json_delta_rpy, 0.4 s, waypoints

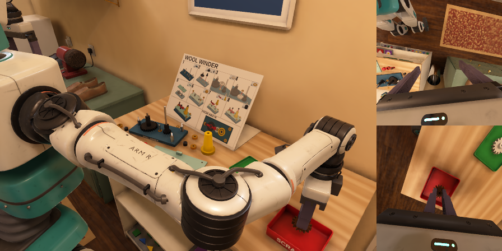R 280 -685 910, 0 0 -100, 100 -2 0, 17. L 363 369 1133, 0 0 -100, 0 100 0, 128. Base. Camera -193 -625 1454, 74 40 -54, 46 -89 -3

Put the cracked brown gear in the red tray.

{"right": {"position": {"x": 0.3, "y": 0.5, "z": -6.0}, "rotation": {"roll": 0.0, "pitch": 0.0, "yaw": -0.1}, "grip": 0.00}, "left": {"position": {"x": 0.0, "y": -0.1, "z": 0.1}}}
